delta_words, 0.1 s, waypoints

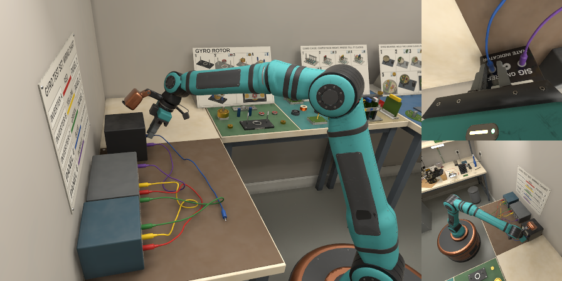R -209 599 1040, -49 86 -12, 24 0 -97, 23. Base. Camera 663, 2 51 86, 100 -4 0

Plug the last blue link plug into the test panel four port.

R right 18 up 17 near 1 tipaway 0 B500500500
